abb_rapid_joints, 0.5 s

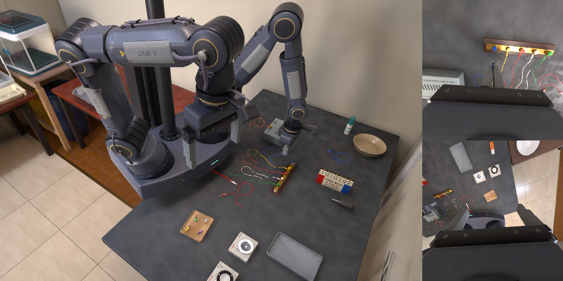R joints -37 15 -12 70 -15 103 22, 415 -149 486, 0 0 -100, 0 -100 0, 110. L joints -5 29 -43 129 9 18 -26, 300 352 77, 0 0 -100, 26 -97 0, 2. Torso joints 584. Base. Camera 723 -421 882, -56 48 -67, 64 77 1
T_ROB_R: MoveAbsJ [-36.6,15.2,-12.4,70.2,-15.4,103.1,22.0], vmax, fine, tool0;
T_ROB_R: g_MoveTo 110.0;
T_ROB_L: MoveAbsJ [-5.0,29.2,-43.1,128.9,9.1,17.8,-25.9], vmax, fine, tool0;
T_ROB_L: g_MoveTo 2.4;
Set_torso [584.3];
Set_base [0.0,0.0,0.0];

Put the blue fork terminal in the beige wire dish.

T_ROB_R: MoveAbsJ [-36.6,15.2,-12.4,70.2,-15.4,103.0,22.0], vmax, fine, tool0;
T_ROB_L: MoveAbsJ [-41.3,2.7,-66.1,126.3,-22.0,46.2,4.7], vmax, fine, tool0;
T_ROB_L: g_MoveTo 0.4;
Set_base [-0.1,0.0,0.0];
